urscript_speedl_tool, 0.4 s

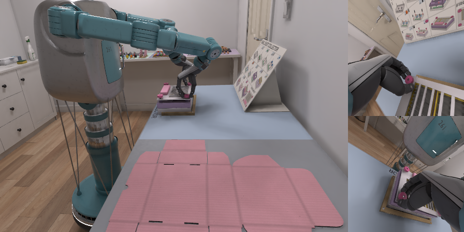R 38 328 1017, 0 100 0, -91 -1 41, 20, tips 15 29 125, 24 65 126, 6 64 126. L 56 328 1214, 0 100 -1, -70 -1 -72, 22, tips 15 -29 124, 24 -66 125, 7 -66 125. Base. Camera 418, -2 39 92, 100 6 0

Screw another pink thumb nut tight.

speedl(in_tool([0.001, -0.002, 0.001, 0.00, 0.00, 0.50]), a=5) # right
rq_move(209) # right
set_thumb([0.000, 0.000, 0.000]) # right
set_index([0.000, -0.002, -0.002]) # right
set_middle([0.002, -0.001, 0.000]) # right
speedl(in_tool([0.000, 0.000, -0.001, 0.00, 0.00, 0.52]), a=5) # left
rq_move(249) # left
set_thumb([0.001, -0.038, -0.012]) # left
set_index([-0.005, 0.022, -0.006]) # left
set_middle([0.000, 0.021, -0.006]) # left
set_base([0.000, 0.000, 0.000])
